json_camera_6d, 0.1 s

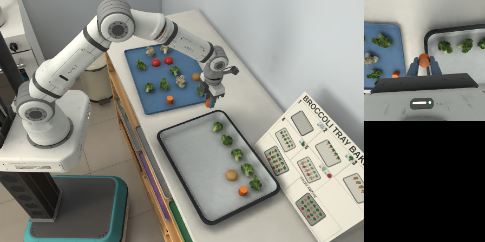R 111 -77 1260, -4 62 78, 43 72 -55, 29. Base. Camera 1030, 4 -63 -78
{"arm": {"position": [0.111, -0.077, 1.260], "rotation": [0.900, -0.319, 0.296, 0.433, 0.717, -0.546], "gripper": 0.029}, "base": [0.000, 0.000, 0.000]}

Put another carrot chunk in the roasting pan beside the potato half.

{"arm": {"position": [0.122, -0.034, 1.226], "rotation": [0.899, -0.319, 0.301, 0.437, 0.713, -0.548], "gripper": 0.025}, "base": [0.000, 0.000, 0.000]}
